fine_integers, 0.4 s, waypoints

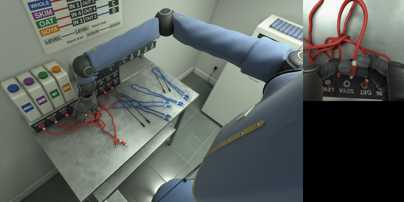R 798 114 63, 20 9 -98, -5 100 8, 7, tips 0 -15 158, 15 14 159, -15 15 160. Base. Camera 244 391 898, 31 -55 -77, -80 -59 10
79790,11423,6287,-674,29398,1234,745,0,-1544,15784,1517,1388,15911,-1517,1515,16005,0,0,0

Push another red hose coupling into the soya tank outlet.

84818,11076,3532,681,30248,1141,0,0,-541,15232,1517,627,15559,-1517,561,15567,0,-6,2
